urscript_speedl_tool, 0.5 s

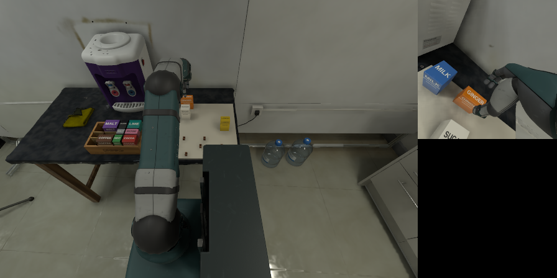R -132 630 840, 0 100 0, 1 0 100, 59, tips 15 9 125, 23 84 126, 7 84 125. Base. Head -90 52. Camera 1533, 0 79 61, 100 0 0

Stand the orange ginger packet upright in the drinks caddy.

speedl(in_tool([-0.001, 0.007, 0.087, 0.00, 0.00, 0.00]), a=5)
rq_move(181)
set_thumb([0.000, 0.030, 0.000])
set_index([0.000, -0.033, 0.000])
set_middle([0.000, -0.033, 0.000])
set_base([0.000, 0.000, 0.000])
set_head([0.00, 0.00])
